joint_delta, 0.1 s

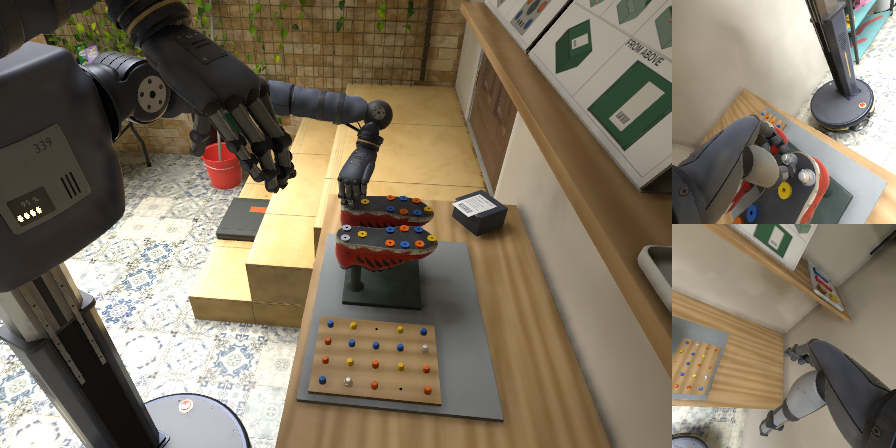R joints 120 10 -77 100 -95 102 -91, 439 55 613, 0 0 -100, 100 0 0, 96, tips 15 -12 123, 21 106 124, 4 106 125, -13 107 122, -28 104 102. L joints -3 70 2 69 105 -98 -114, 344 558 217, 0 0 -100, 7 100 0, 8, tips 15 -31 125, 16 -64 125, 6 -45 63, -10 -42 56, -22 -42 51. Torso joints 874. Base. Camera 718 -269 843, -35 71 -61, 89 45 0

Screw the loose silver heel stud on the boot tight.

R500501500501500500500500 L345494642552535602639505t500504500i500498500m500500502r500501502l500501501 B500500500
